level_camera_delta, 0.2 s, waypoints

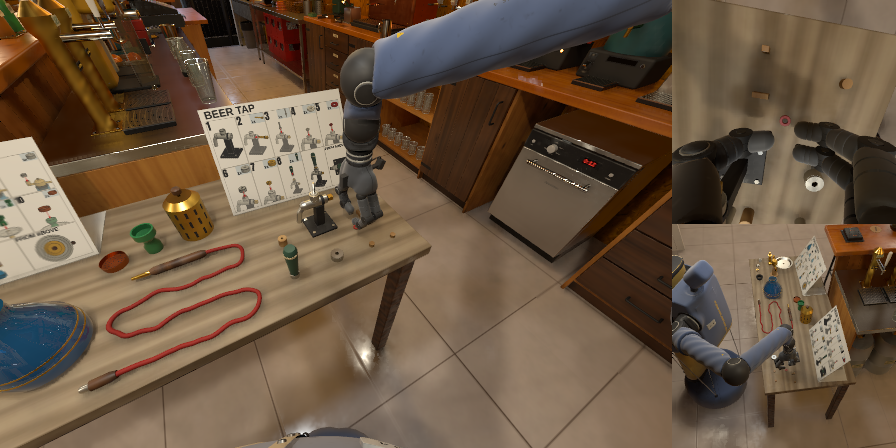R 51 492 521, 0 100 0, 56 0 -83, 22, tips 0 -23 159, 15 21 160, -15 22 160. Head 2 45. Camera 538, 0 71 71, 100 0 0

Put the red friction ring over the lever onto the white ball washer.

R500514498500500500501t500500500i500500500m500500500
